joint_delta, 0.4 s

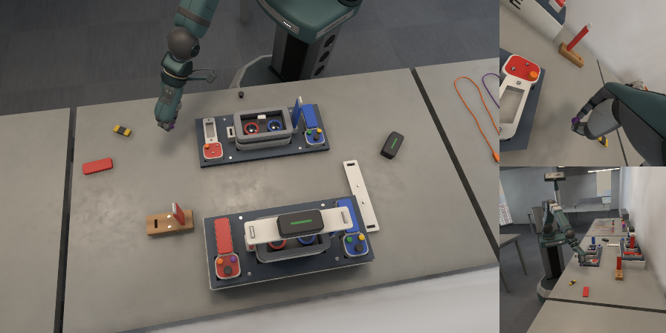R joints -16 36 95 9 -14, 677 179 63, 10 -12 -99, 89 45 3, 3, tips 15 34 124, 16 58 125, 7 45 63. Torso joints 487. Base. Camera 806 658 826, -27 -28 -92, -77 64 3

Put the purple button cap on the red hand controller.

R395475530497503497t501507498i502491497m500500500 B500500500
